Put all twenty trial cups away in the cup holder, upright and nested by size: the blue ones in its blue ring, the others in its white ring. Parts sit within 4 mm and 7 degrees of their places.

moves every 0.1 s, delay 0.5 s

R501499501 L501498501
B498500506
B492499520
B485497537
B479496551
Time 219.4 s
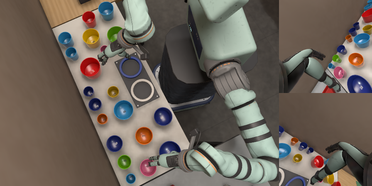C578 R477688321500600500402500478081t513490603i518589604m503590605e490635401 L522698234500600500598500522080t513510603i518411604m503410605e609688228

R505496503 B477496557
B478497555
B481497546
B487498531
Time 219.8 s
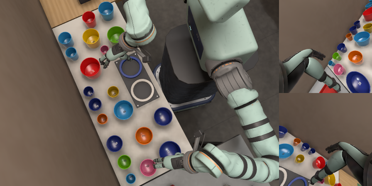C578 R482689316501600500404501472081t513490603i518589604m503590605e491635396 L532698231501600500596499528080t513510603i518411604m503410605e620689231

hold
hold
hold
hold
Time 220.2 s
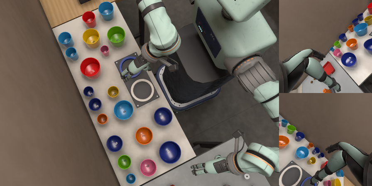C578 R499688306500600500409500458081t513490603i518589604m503590605e494635387 L561698229500600500591500541080t513510603i518411604m503410605e643689240

hold
hold
hold
hold
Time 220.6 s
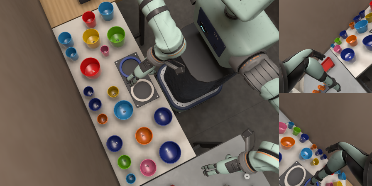C578 R502689303500600500411500455081t513490603i518589604m503590605e495635383 L566698229500600500589500545080t513510603i518411604m503410605e652688244

hold
hold
hold
Lt500503499i500496498m500498499
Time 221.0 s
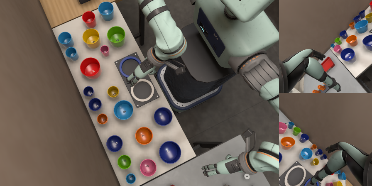C578 R503688303500600500411500455081t513490603i518589604m503590605e496635384 L567698229500600500589500545080t513510603i518411604m503410605e653688244

Lt500510495i500488494m500492496
Lt499516491i500483489m500485491
Lt499517488i500482487m500484489
Li500487489m500490492
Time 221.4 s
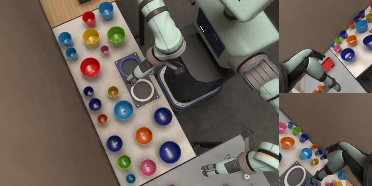C578 R502688303500600500411500455081t513490603i518589604m503590605e496635384 L567698229500600500589500545080t513510603i518411604m503410605e653688244

Lt499506493i500495494m500492493
Lt499503497i500497496
Lt500501498
Lt502501499
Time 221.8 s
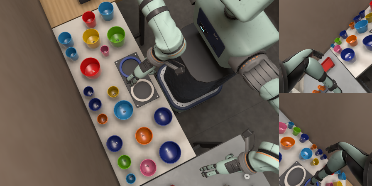C578 R502688303500600500411500455081t513490603i518589604m503590605e496635384 L567698229500600500589500545080t512522597i518400599m503400599e653688244

Rt500497499i500504498m500502499
Rt500490495i500512494m500508496
Rt498484491i500517490m500515491
Rt500483488i500518488m500518488
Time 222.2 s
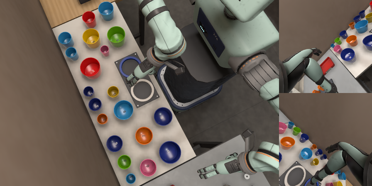C578 R502688303500600500411500455081t513490603i518589604m503590605e496635384 L567698229500600500589500545080t511531590i518391590m503390591e653688244

Rt500488489i500514489m500514489
Rt501494493i500509491
Ri500507493
hold
R499500503t500502503i500493505m500496503 L499500502500501500500t500497503i500503503m500503503
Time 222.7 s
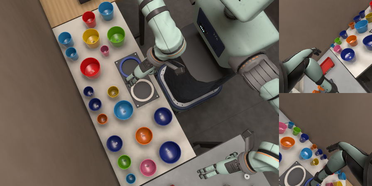C578 R502688303500600500411500455081t512478597i518599599m503600599e496635384 L567698229500600500589500545080t513531589i518390589m503389591e653688244

R492506506500498500500t500504504i500491506m500495504 L493508503500503500500t500496504i500505504m500505504
R483513510500496500500t500504504m500495504 L486517504500505500500i500504504m500505504
R474520514500495500500t500503503m500495504 L478526506500507500500t500497503i500504504m500505504
R467525517500495500500 L472533507499507500500i500503503
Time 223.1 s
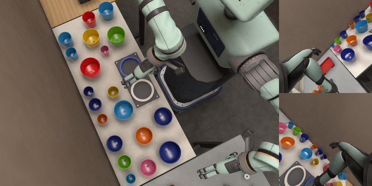C578 R502688303500600500411500455081t513469589i518611590m503611591e496635384 L567698229500600500589500545080t513531589i518390589m503389591e653688244

R465528519500496500500t500502502 L470536507499507501500t500498502
R465529519500496500500t500501500m501500500 L470537507500507501500t499498502
R465528519499495500500t500503501i500496502m500498501 L470537507500507501500t499498501i500504502m500502501
R465528520500495500500t500501500i500500501m500501500 L470537507500507501500i500501500m501500500e475490487
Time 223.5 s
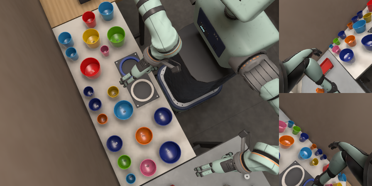C578 R497693306500600500412500452081t513473593i518603595m503606595e490639389 L562704230500600501592499539080t513528592i518394593m503394595e650689243

R464528519500496500500t500503502i500498501m500498501 L470537507500507501500m500499500
R464529519500496500500t500508504i500495502m500496501 L472535506499506501500i500498499m500499500
R465529519500496500500t500512506i500491504m500494502 L477528504499506502500
R465528519499496501500t500497499i500502500m500501500 L483520504500506502500
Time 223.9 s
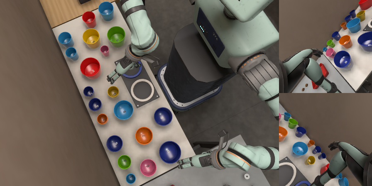C578 R481706313500600500416500446081t513475594i518603595m504603597e482649400 L549721232501600500596499529080t513525595i518397596m503397597e643686238

R465528519499495501500i500506498m500504499 L492510503500504501500
R465528519500495500500t500492496i500507497 L498501502
R465528520500496500500i500503498
R467526518499496501500
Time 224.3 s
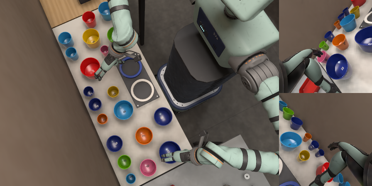C578 R467717320501600501420501441081t513479597i518600597m504601598e479656407 L537736235502600500598499521080t512524595i518398596m504396597e633683234

R472521515499496501500
R480515511499496500500
R490507506
R498501503
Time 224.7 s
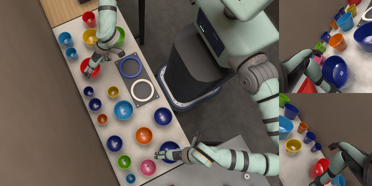C578 R449732329500600501425501434081t513477596i518602597m504603597e476668417 L532741235500600500599500515080t512524595i518397596m504396597e629690233

hold
hold
L501499501
hold
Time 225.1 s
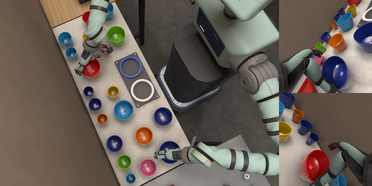C578 R438741335501600500429500430081t513476596i518603596m504603597e475674419 L532741235500600500599500515080t512524595i518397596m504396597e629690233

R501497501
hold
hold
R501500501i500498501m500499500
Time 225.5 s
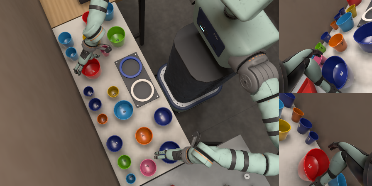C578 R438742335500600500429500430081t513476596i518603596m504603597e475674419 L532741235500600500599500515080t512524595i518397596m504396597e629690233

R501510501t500505503i500494504m500495503
R501520500i500494504
R500517500i500494504m500495504
R500509501i500494503m500496503
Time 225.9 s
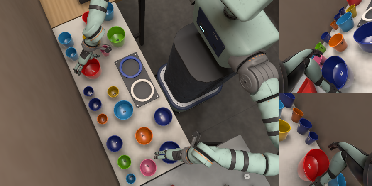C578 R438741335500600500429500430081t513476596i518603596m504603597e475673419 L532742235500600500599500515080t512524595i518397596m504396597e629690233

R501503501t500501501i500494504m500495503
Rt500502501i500494503m500494503
Rt500503502i500495503m500495503
Rt500499500i500499500m500495502
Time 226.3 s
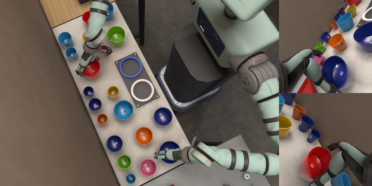C578 R438748335500600500429500430081t513480598i518597600m504598600e475677418 L532742235500600500599500515080t512524595i518397596m504396597e629690233

R501499501501500500500t500498499m500495501
Rm500495501
Rm500495500
Rm500495500
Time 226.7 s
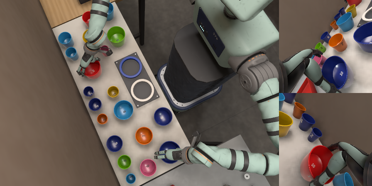C578 R438749334500600499429500430081t513482599i517592603m504593604e475678418 L532741235500600500599500515080t512524595i518397596m504396597e629690233

Rt500505502i500499500m500499500
Rt500509503i500496501m500499500
Rt500512504i500494502m500497501
Ri500494502m500495501
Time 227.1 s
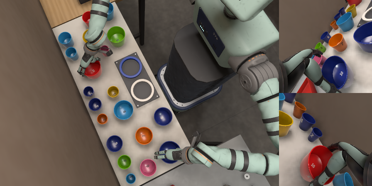C578 R438749334500600500429500430081t513480598i518592603m504587605e475678418 L532742235500600500599500515080t512524595i518397596m504396597e629690233

Rt499506502m500493501
R501497501i500493502m500492501
R503488500
R507477499
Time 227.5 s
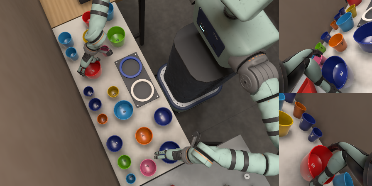C578 R438749334500600500429500430081t513485600i518591603m504588605e475678418 L532741235500600500599500515080t512524595i518397596m504396597e629690233

R520470494499498500500
R534469488500496500500
R540469485500496500500t498504501
R542471484500496500500
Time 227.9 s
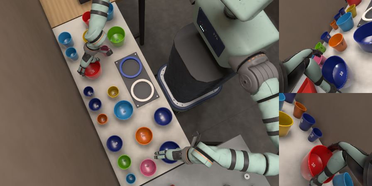C578 R438747334500600501429501430081t513486601i518591603m503588605e475677418 L532742235500600500599500515080t512524595i518397596m504396597e629690233

R544476484500495500500
R546482483500495499500
R548490482500496499500
R550496482500496500500
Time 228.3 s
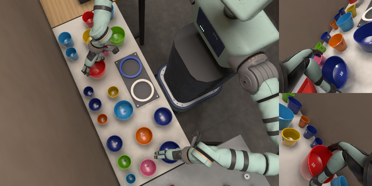C578 R451734330500600500432500427081t513485601i518590603m503588605e476669418 L532741236500600500599500515080t512524595i518397596m504396597e629690233

R549502482500495500500
R547509483500495499500
R544517484500495499500
R541522486500496500500
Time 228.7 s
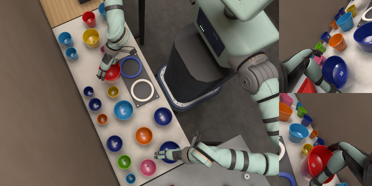C578 R470727322500600500437500423081t513485601i518590603m503588605e477663412 L532742235500600500599500515080t512524595i518397596m504396597e629690233

R534521489500496500500
R525516492500495499500
R514508497
R504501500499499500500
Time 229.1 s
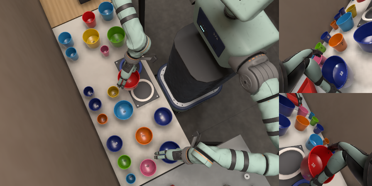C578 R491731313500600500442500418081t513485601i518590603m503588605e477664399 L532742235500600500599500515080t512524595i518397596m504396597e629690233

Rt499504501i499493502m501492501
hold
hold
hold
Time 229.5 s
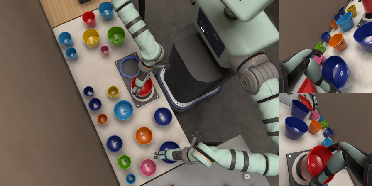C578 R502739309500600501447501415081t513485601i518590603m503588605e478668389 L532742235500600500599500515080t512524595i518397596m504396597e629690233

R500501500501500499500 L501510501t500496503i500506504m500506504
R500505499502500499500 L501520502t500495503
R500508499 L500516501i500506504m500506504
R500510501 L500509501i500506503m500506503
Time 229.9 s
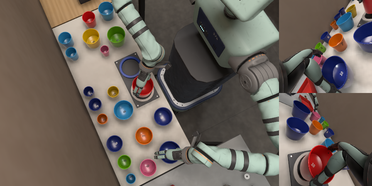C578 R502739309500600500447500415081t513484601i517590603m504588605e478669390 L532742235500600500599500515080t512524595i518397596m504396597e629690233

R500510502 Li500506503m500506503
R501509502 L501499502t500498501i500505503m500506503
R501507501 Lt500498502i500504503m500505503
R500504501 Lt500497502i500501501m500505502
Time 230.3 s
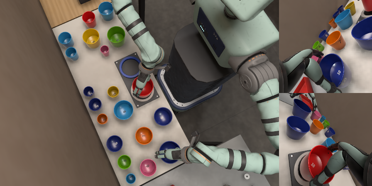C578 R502741308501600502447502415081t513484600i517590603m504588605e478669389 L532747236500600500599500515080t512520598i518402599m504401601e629694233

R500501501 Lt500501499i500500499m500505500
Lm500505500
Lt500497501i500504502m500499500
Lt500490504i500507503m500499500
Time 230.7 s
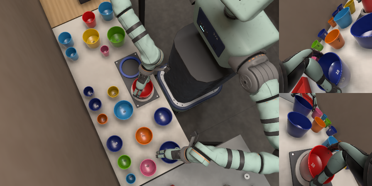C578 R502746309501600502447502415081t513484601i517590603m504588605e478673388 L532749236500600500599500515080t512518599i518407602m504408604e629696233

Rt499504501i500495502m500494501 Lt500488505i500507503m500500501
Rt500501500i500498500m500498500 Lt500490503m500502500
R500498501t500499500i500501500m500501500 L500498501t500493503i500508503m500503501
Rt500499499i500501499m500501500 L500488502t500493502i500509503m500504500
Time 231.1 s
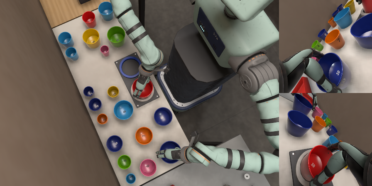C578 R502747308501600502447502415081t513484600i517589603m504588605e478674387 L532749236500600500599500515080t513519599i518407603m504413605e629696233

Rt500498499i500502499m500502500 L499475505t500492502i499510503
R501497502t498498499i500502499m500503499 L496463513500501500500t500489503m500505501
Rt500495497i500506496m500507496 L492457521500503500500i499507502m500507501
Rt502493496i500510494m500513492 L489456527500503500500t500490503i500507502
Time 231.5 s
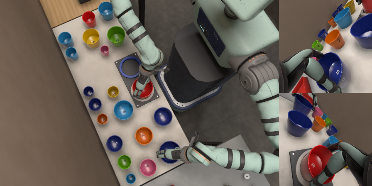C578 R502747308501600502447502415081t513483600i518590603m504588605e478674387 L532749236500600500599500515080t513515601i518407603m504411605e629696233

Rt501495497 L487460532501503500500t500493502m500503500
R500498501t500498498i500506497m500508495 L485473537501503500500t500506499i500500499m500500499
L489488526500502500500t500503500i500501499m500503499
R501498501m500501499 Lt500497500m500504500
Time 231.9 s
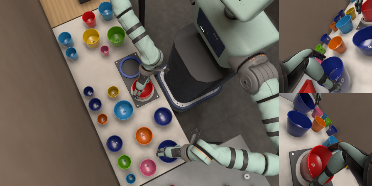C578 R502746308501600502447502415081t512481599i518593602m504591605e478673387 L531737239500600500599500514080t513509603i517415605m503413606e628690232

Lt500494500i500503499m500505500
L502498501i500504500m500505500
L501498502t500497500i500505500m500505500
Lt500495500i500506500m500505500
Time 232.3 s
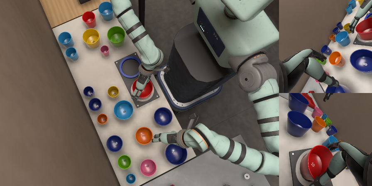C578 R502746309501600502447502415081t513476596i518602596m504603597e478673387 L525724253500600500600500509074t513505604i517419606m503417605e619686230

Lt500495500m500505500
Lt500496500i500505500m500505500
Lt500496500i500505500m500505500
Lt500496500i500505500m500505500
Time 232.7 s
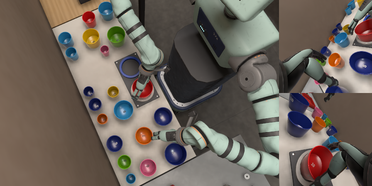C578 R502746308501600502447502415081t513476595i518603596m504604597e478673387 L525723254500600500600500509064t513501604i517424605m503424605e617687230

Lt500496500i500505500m500505500
Lt500496500i500505500m500505500
Lt500496500i500505500m500505500
Lt500496500i500505500m500505500
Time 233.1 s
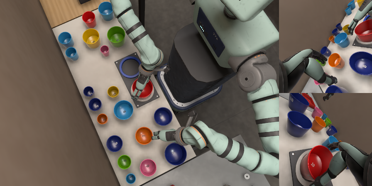C578 R502746308501600502447502415081t513476595i518603596m504604597e478673387 L524723254500600500600500509054t513496605i517429605m503429605e617687230

Lt500496500i500505500m500505500
Lt500495500i500505500m500505500
Lt500495500i500505500m500505500
Lt500495500i500505500m500505500
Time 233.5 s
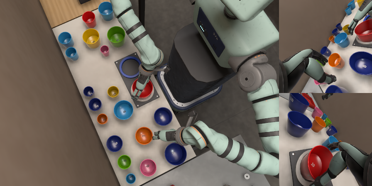C578 R502746308501600502447502415081t513476595i518603596m504604597e478673387 L524723254500600500600500509043t513491605i517435605m503435605e617687230

Lt500495500i500505500m500505500
Lt500495500i500505500m500505500
Lt500495500i500505500m500505500
Lt500494500i500505500m500505500
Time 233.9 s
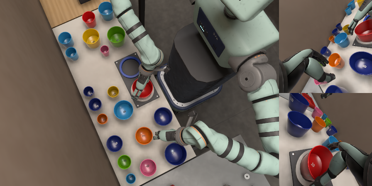C578 R502746308501600502447502415081t513476595i518603596m504604597e478673387 L524723254500600500600500509031t513486605i517442605m504442605e617687230

Lt500494500i500505500m500506500
Lt500494500i500505500m500506500
Lt500494500i500506500m500506500
Lt500494500i500506500m500505500
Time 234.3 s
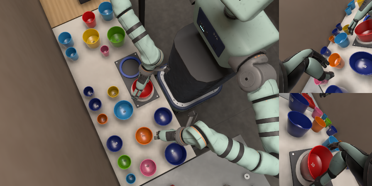C578 R502746308501600502447502415081t513476595i518603596m504604597e478673387 L524723254500600500600500509021t513481605i517448605m504447605e617687230

Rt500501500i500498501m500499501 Lt500497500i501502500m500499500
R500490501t500501501m500499500 L504502496499499500500t500505500i500490500m500489500
R500478502500501500500t500505503i500496502m500498501 L509508490499497500500t500511500i500483501m500484500
R498467507t500502501i500498501m500497502 L514515483500497500500t500516500i500480500m500483500
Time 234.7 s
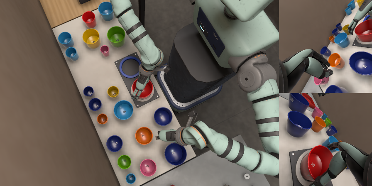C578 R502746308501600502447502415081t513476595i518603596m504604597e478673387 L524723254500600500600500509008t513474605i517453606m504454606e617687230

R495461514499501500500t500500499i500499500m500499500 L519521476500497500500t500518499i500480499m500482499
R489468527t500497498i500501499m500500501 L522524473500496500500t500519500i500481499m500482500
R481482541500501500500t500499500i500501500 L522524473500496500500t500519500i500481500m500480500e522492508
R477492548500502500500t500503502i500499501m500498501 L519521476499496500500t500519499i500483499m500480500
